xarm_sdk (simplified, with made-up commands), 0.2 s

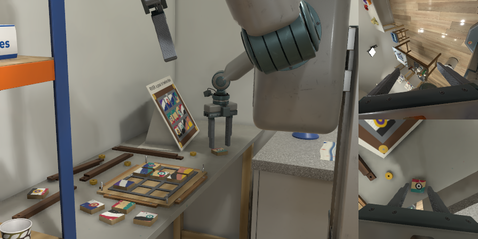R 328 -673 40, 0 0 -100, -74 -68 0, 64. L 273 261 519, -41 65 -64, -1 -70 -71, 128. Base. Camera 35 999 539, 26 -94 -23, -96 -27 1
right.set_servo_cartesian([328.4, -673.4, 39.9, 179.8, 0.1, -47.5])
right.set_gripper_position(424)
left.set_servo_cartesian([273.1, 260.9, 518.8, -131.8, 17.2, 17.7])
left.set_gripper_position(850)
base.move(0.0, 0.0, 0.0)

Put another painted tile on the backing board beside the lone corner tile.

right.set_servo_cartesian([327.5, -672.3, 23.8, 179.8, 0.1, -47.5])
left.set_servo_cartesian([273.2, 260.8, 518.8, -131.8, 17.2, 17.7])
base.move(0.0, -0.1, 0.0)
